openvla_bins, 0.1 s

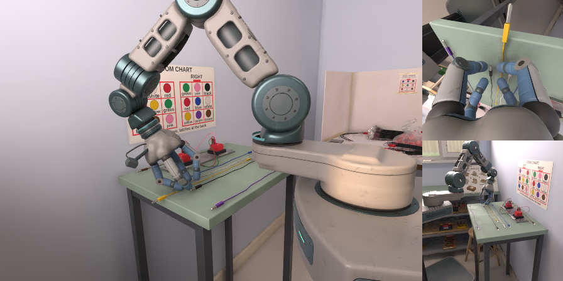R -67 111 628, 53 81 23, -12 -20 97, 35, tips 0 -27 157, 25 0 156, 0 27 157, -27 0 157. Base. Camera 1120, -4 -98 -22

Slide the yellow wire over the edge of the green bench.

121 130 120 128 128 128 57 128 128 128 129 128 128 128 128 128 128 128 128 128 128 128
